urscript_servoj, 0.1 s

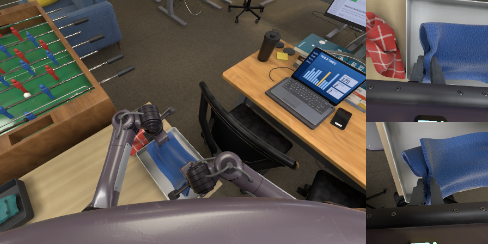R joints -2 27 -45 118 -60 -80 -14, 286 -51 136, 23 6 -97, 79 57 22, 10. L joints 9 -5 -8 86 -69 -92 22, 457 69 137, 9 -5 -100, -82 -57 -4, 11. Torso joints 878. Base. Camera 123 -6 815, 52 -4 -85, -7 -100 0
servoj([-0.0420, 0.4738, -0.7852, 2.0542, -1.0445, -1.3914, -0.2498]) # right
rq_move(231) # right
servoj([0.1631, -0.0875, -0.1453, 1.5043, -1.1957, -1.6030, 0.3885]) # left
rq_move(229) # left
set_torso([0.878])
set_base([0.000, 0.000, 0.0000])

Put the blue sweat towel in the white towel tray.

servoj([-0.0127, 0.4912, -0.8194, 2.0286, -1.0191, -1.3613, -0.2438]) # right
rq_move(238) # right
servoj([0.1774, -0.0768, -0.1505, 1.4643, -1.1847, -1.5780, 0.3847]) # left
rq_move(241) # left
set_base([0.000, 0.000, 0.0001])
